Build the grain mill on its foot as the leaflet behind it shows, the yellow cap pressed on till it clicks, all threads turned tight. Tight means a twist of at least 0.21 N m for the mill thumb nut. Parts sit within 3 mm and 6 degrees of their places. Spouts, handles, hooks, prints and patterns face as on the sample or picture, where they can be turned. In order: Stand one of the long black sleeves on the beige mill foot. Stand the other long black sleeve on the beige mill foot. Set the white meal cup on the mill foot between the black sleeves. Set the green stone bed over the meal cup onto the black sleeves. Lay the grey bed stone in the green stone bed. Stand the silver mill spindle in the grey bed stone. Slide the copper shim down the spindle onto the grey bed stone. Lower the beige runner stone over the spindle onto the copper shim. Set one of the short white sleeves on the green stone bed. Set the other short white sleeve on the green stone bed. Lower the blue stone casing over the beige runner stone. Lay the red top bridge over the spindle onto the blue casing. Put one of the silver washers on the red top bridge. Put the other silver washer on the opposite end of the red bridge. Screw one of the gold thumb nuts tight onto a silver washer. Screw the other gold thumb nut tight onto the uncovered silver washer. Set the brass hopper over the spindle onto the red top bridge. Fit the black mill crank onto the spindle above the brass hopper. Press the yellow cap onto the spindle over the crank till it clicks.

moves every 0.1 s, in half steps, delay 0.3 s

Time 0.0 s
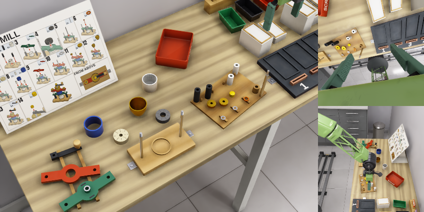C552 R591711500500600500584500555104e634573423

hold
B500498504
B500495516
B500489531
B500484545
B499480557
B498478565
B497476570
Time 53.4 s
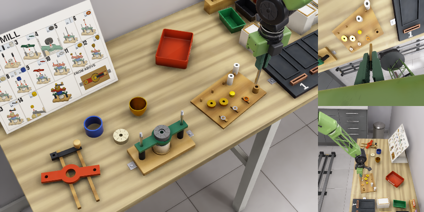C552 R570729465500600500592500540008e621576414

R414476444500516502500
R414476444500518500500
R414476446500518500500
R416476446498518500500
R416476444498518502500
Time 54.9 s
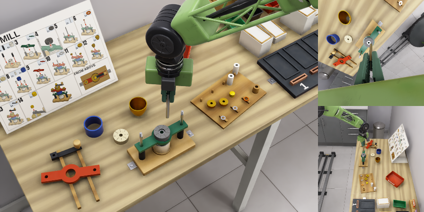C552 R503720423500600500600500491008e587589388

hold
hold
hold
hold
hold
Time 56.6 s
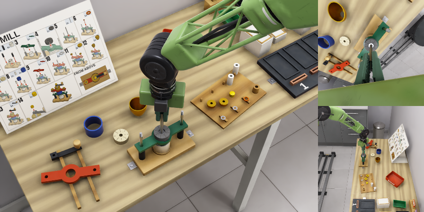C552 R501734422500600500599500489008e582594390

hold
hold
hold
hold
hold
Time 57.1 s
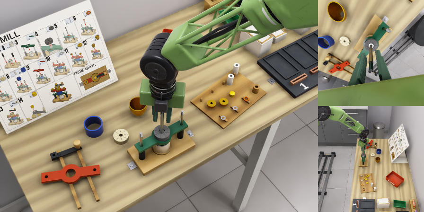C552 R501734422500600500599500489027e582594390

hold
hold
hold
hold
hold
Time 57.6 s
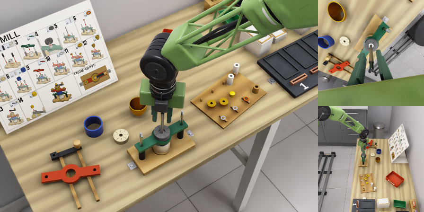C552 R501734422500600500599500489027e582594390

hold
R500484500
R500464500
R502444500
R504436502498500500500
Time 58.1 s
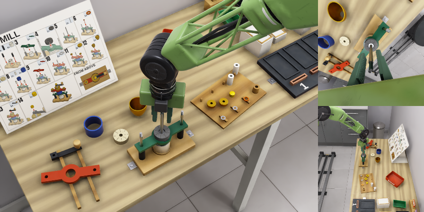C552 R501734422500600500599500489027e582594390

R521442513492492501500
R542460525486482501500
R563494540484480501500
R575526547484482499500
R578540551484482499500
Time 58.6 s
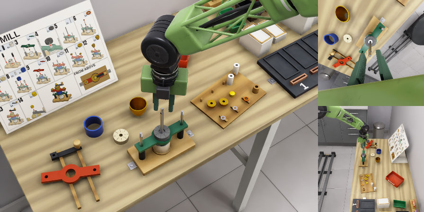C552 R504720424499600496600500494027e591586391

R578540551486482499500
R580540551486482497500
R580542551486482497500
R580542551486482497500
R582538551488482497500
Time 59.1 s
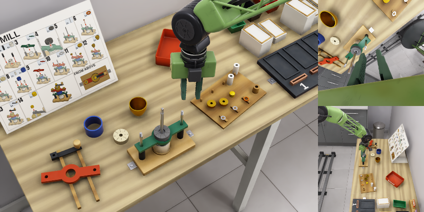C552 R525727436501598482599501511027e598587406

R582540551488482495500
R582538551488484495500
R580540553488484495500
R582540553487482493503
R580544551485482493503
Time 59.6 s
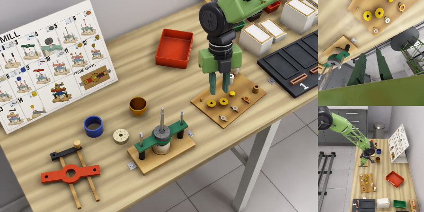C552 R547738450508595470596501528027e603593422

R573552545485482493500
R559564536490484495500
R538572523494488494500
R521560513
R506542506
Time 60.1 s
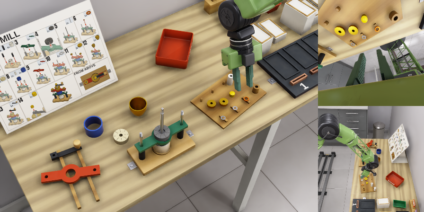C552 R568751463518590460590501543030e605603439

R502522502
R500508500500498500500
hold
R500498500500500500500
R500500500
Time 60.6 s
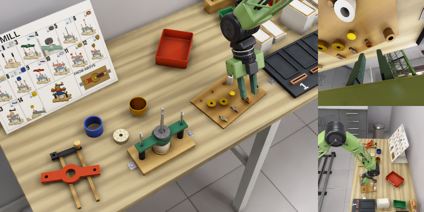C552 R572763465522589459588500547030e602610444

hold
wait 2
R500512500
R500524502
R498530502
R500526500500500500490
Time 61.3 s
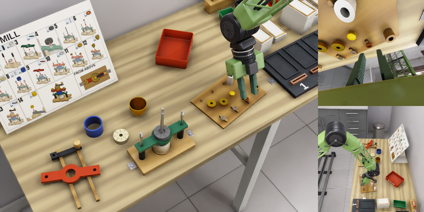C552 R572763465522589459588500547030e602611445

R500518498
hold
R500502500
hold
hold
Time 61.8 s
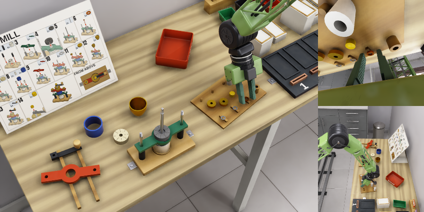C552 R572769465522589459588500547030e600615447

R500500498500500500497
hold
R500500500500500500492
hold
hold
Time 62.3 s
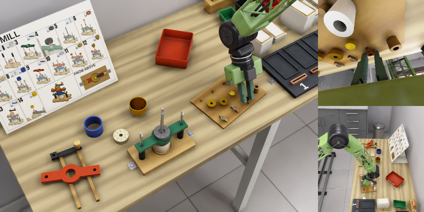C552 R572769465522589459588500547018e600615447

hold
R500500500500500500504
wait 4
R500484500
R498466498
R485442489
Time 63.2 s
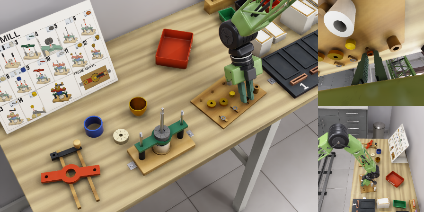C552 R572769465522589459588500547016e600615447

R468430478500498500500
R447432464500496500500
R431442453
R424448449500498500500
R426448449498496500500
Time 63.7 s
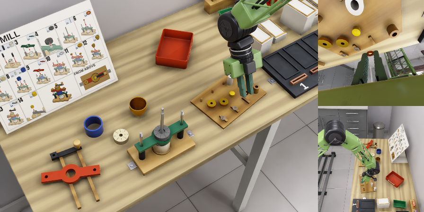C552 R567756462522589460588500548016e601606438

R426448449
R424450447500498500500
R424446447500498500500
R424446449
R426448449498498500500
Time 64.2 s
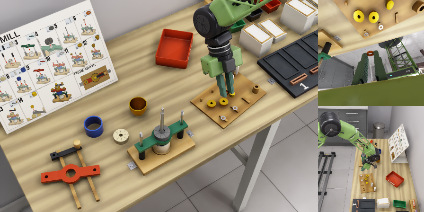C552 R547742449524589460586500550016e594601423

R426448449
R424448449500496500500
R424448449
R426448447
R426452449498498502500
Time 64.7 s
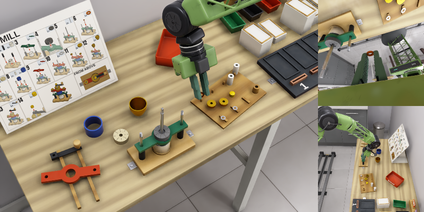C552 R526727435525588460585500552016e587599411

R431468453
R439490458500498500500
R462514475
R485528489
R498524500
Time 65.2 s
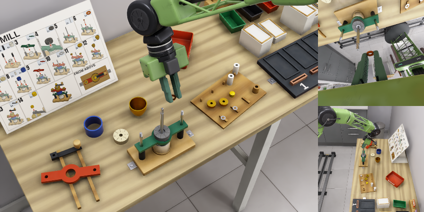C552 R507715421525589461584500554016e579602401

hold
hold
hold
hold
hold
